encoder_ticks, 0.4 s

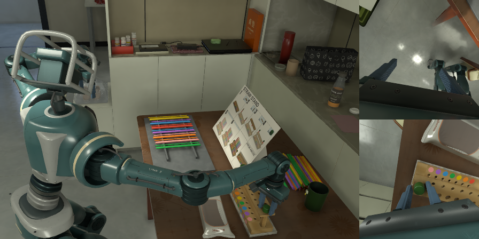R joints 92 65 -90 51 -90 92 -13, 484 -595 882, 0 0 -100, 3 100 0, 35. L joints 2 103 8 110 106 -94 21, 353 441 972, 0 0 -100, 0 -100 0, 110. Torso joints 303. Base. Camera -355 -1002 1766, 59 62 -52, 74 -67 4
3090,2791,1026,2627,1022,3090,1903,35,2069,3222,2137,3297,3251,973,2289,110,303,0,0,2048

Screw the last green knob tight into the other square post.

3081,2788,1041,2624,1013,3096,1354,35,2069,3222,2137,3298,3251,973,2289,110,303,0,0,2048
